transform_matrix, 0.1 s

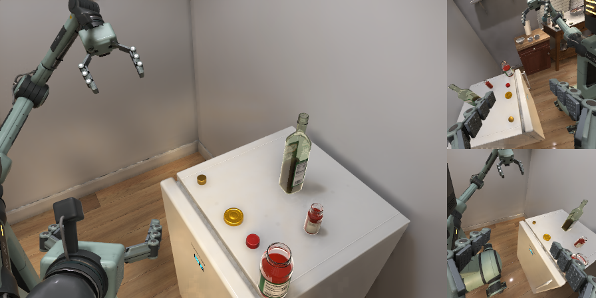R 339 -241 389, 41 77 -49, 84 -52 -12, 116. L 485 172 391, 0 -87 -49, -99 7 -12, 108. Camera 317 -608 832, 39 64 -66, 85 -52 0
right matrix: 0.348 0.844 0.407 0.339 0.369 -0.523 0.768 -0.241 0.862 -0.117 -0.494 0.389; gripper: 0.116
left matrix: -0.134 -0.991 -0.001 0.485 -0.486 0.066 -0.871 0.172 0.863 -0.116 -0.491 0.391; gripper: 0.108

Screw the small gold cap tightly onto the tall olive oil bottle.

right matrix: 0.144 0.898 0.417 0.365 0.386 -0.439 0.811 -0.246 0.911 0.044 -0.410 0.371; gripper: 0.087
left matrix: 0.053 -0.995 0.090 0.500 -0.535 -0.105 -0.838 0.175 0.843 -0.004 -0.538 0.379; gripper: 0.068
